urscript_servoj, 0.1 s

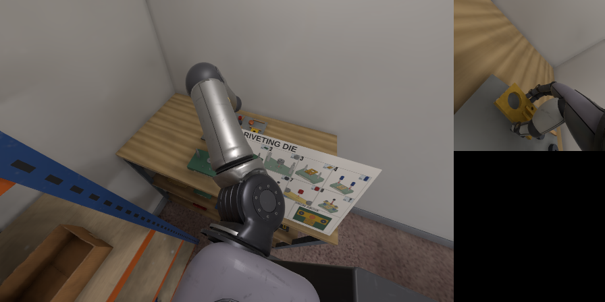R joints 120 39 -51 85 -79 47 62, 353 -581 59, 0 0 -100, 96 -30 0, 51, tips 13 8 104, 20 71 106, 5 72 105, -8 36 47. Torso joints 836. Base. Head -67 55. Camera 79 -70 648, 22 -52 -82, -92 -39 0
servoj([2.0921, 0.6883, -0.8951, 1.4832, -1.3870, 0.8175, 1.0777])
rq_move(94)
set_thumb([0.013, 0.008, 0.104])
set_index([0.020, 0.071, 0.106])
set_middle([0.005, 0.072, 0.105])
set_ring([-0.008, 0.036, 0.047])
set_torso([0.836])
set_base([0.000, 0.000, 0.0000])
set_head([-1.1733, 0.9652])

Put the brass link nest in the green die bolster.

servoj([2.1283, 0.6320, -0.8940, 1.5779, -1.2571, 0.6949, 1.1268])
rq_move(141)
set_thumb([0.015, 0.028, 0.102])
set_index([0.019, 0.057, 0.104])
set_middle([0.005, 0.066, 0.105])
set_base([0.000, 0.000, 0.0004])
